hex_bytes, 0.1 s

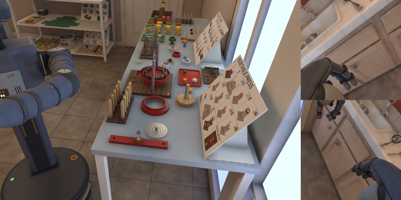R -613 485 343, 0 100 0, 48 0 -88, 96, tips 15 -12 123, 21 106 124, 4 106 125, -13 107 122, -28 104 102. L -363 527 236, 0 100 0, 2 0 100, 26, tips 15 -26 124, 24 -67 125, 6 -67 125, -10 -40 66, -21 -39 60. Base. Camera 689, 2 59 81, 100 -4 0

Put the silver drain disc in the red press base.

8078027FE8008008000008008008008008008008008008008008008008008008007F78047FF800800800B99800800800800800800800800800800800800800800800806800872
